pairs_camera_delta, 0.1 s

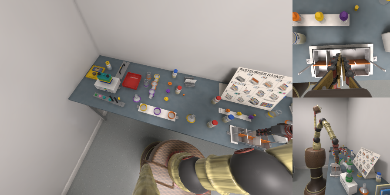R 802 252 759, 4 37 93, 96 25 -14, 2. Base. Camera 896, 0 -47 -88

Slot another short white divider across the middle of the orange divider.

position x=-1 y=+2 z=+1 rotation rx=-1.0 ry=-0.1 rz=+0.0 grip=-2 | base forward=+0 left=+0 turn_left=+0.0
